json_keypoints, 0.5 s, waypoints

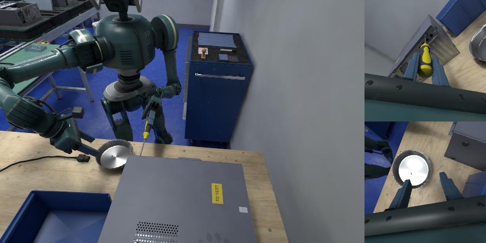R 436 -376 1083, 9 50 -86, 98 -18 0, 57. L 442 -162 1050, 76 -65 -4, -32 -32 -89, 24. Camera 927 -429 1576, -54 50 -68, 65 76 4
{"right": {"points": [425.0, -435.7, 1186.2, 398.6, -368.7, 1082.8, 474.2, -382.6, 1083.0]}, "left": {"points": [350.9, -84.2, 1055.1, 434.8, -169.4, 1030.7, 449.1, -155.1, 1070.1]}}

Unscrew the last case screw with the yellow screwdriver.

{"right": {"points": [424.8, -435.6, 1186.2, 398.3, -368.6, 1082.7, 474.0, -382.5, 1083.0]}, "left": {"points": [330.7, -64.9, 1054.9, 418.4, -146.3, 1041.3, 425.0, -139.7, 1059.3]}}
